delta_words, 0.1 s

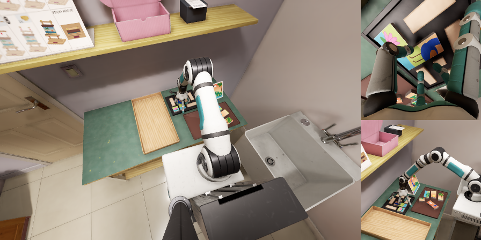R 15 882 698, -1 100 5, 91 -1 40, 61, tips 0 -38 147, 108 -36 133, 22 32 147, -23 31 147, -110 -36 132. Base. Camera 938, 0 87 50, 100 0 0

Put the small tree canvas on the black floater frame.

R right 27 up 24 near 13 tipaway 4 ccw 7 open 5t500497500i504499496m502501500r499502500l497499497 B500500500
